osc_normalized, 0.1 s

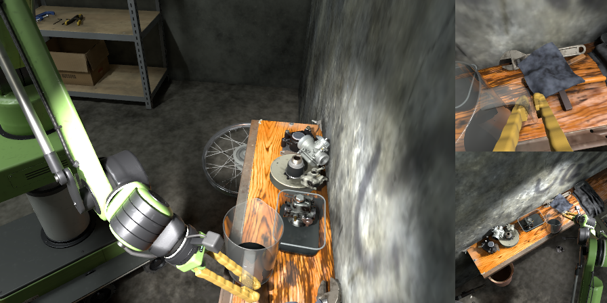R 228 -794 73, 52 -48 -71, -70 -71 -4, 6. Camera -10 -1048 691, 46 62 -63, 81 -59 0

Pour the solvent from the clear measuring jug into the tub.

[-0.002, 0.000, 0.023, 0.001, -0.008, 0.001, 1.00]
